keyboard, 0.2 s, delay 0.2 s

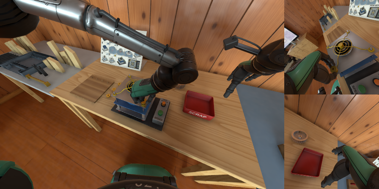R 349 267 277, 0 100 0, 63 0 78, 96, tips 15 -12 123, 21 106 124, 4 106 125, -13 107 122, -28 104 102. L 3 313 243, 1 100 1, 93 0 -38, 18, tips 15 -29 124, 23 -63 125, 7 -62 125, -11 -43 56, -22 -42 51. Base. Head 4 41. Camera 487, -1 75 66, 100 1 0

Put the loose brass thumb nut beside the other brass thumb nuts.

L> a7 r23 w3 e7 j1 x15 thumb -1 3 1 index 0 -2 1 middle 1 -1 0
